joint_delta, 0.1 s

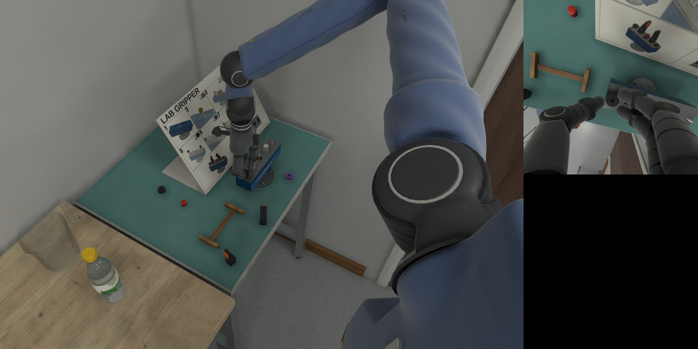R joints 62 107 -92 114 -60 -5 -154, 323 -768 128, -1 0 -100, -34 -94 0, 21, tips 0 -22 176, 15 21 178, -15 21 178. Torso joints 907. Base. Camera 313 60 1071, -4 -65 -76, -100 5 0

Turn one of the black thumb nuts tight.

R497495492495510498540492t500504500i500497500m500497500 B500500500
